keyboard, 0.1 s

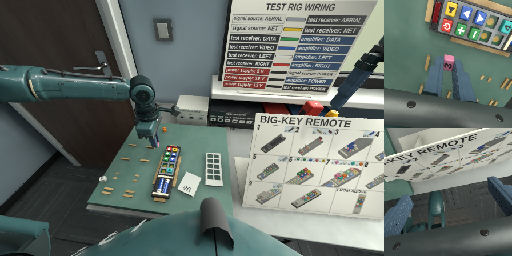R 346 150 228, -1 100 1, 99 1 -12, 110. L -135 389 340, -1 100 0, -8 0 -100, 14. Base. Camera 496, 0 68 73, 100 0 0

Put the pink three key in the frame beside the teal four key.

L> d9 f5 s21 e1 x5
